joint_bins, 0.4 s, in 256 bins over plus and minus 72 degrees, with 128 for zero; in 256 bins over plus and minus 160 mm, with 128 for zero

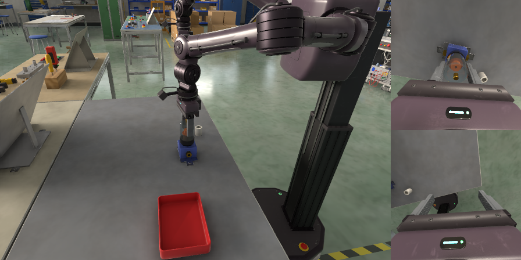R joints -57 143 55 83 -80 27 130, 554 -268 1124, 0 0 -100, 0 -100 0, 110. L joints 97 35 -110 87 -74 6 160, 531 189 972, 0 0 -100, 31 -95 0, 50. Torso joints 806. Camera 523 923 1400, -3 -86 -51, -100 2 2

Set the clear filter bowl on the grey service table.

128 128 128 128 128 128 128 255 129 128 128 128 127 129 127 98 128
